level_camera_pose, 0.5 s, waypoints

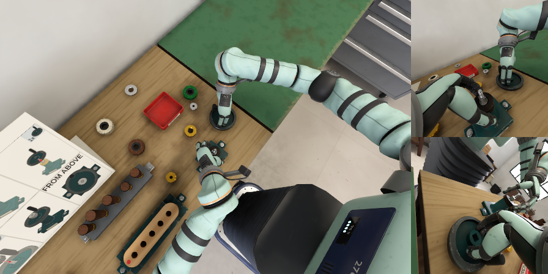R 107 692 286, 0 100 0, -12 0 -99, 36, tips 13 15 104, 17 64 105, 3 63 105. L 66 625 138, 37 86 34, 68 -1 -73, 53, tips 13 -4 105, 18 -68 105, 4 -70 105. Base. Camera 710, 6 96 29, 100 -6 0
R527673321500600500488500401036t500500500i500500500m500500500 L517656284537586534568499427053t500500500i500500500m500500500 B500500500

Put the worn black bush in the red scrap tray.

R527674322500600500488500401041t500499500i501505500m501501500 L517656285537586534568499427040t500495500i500504499m500510500
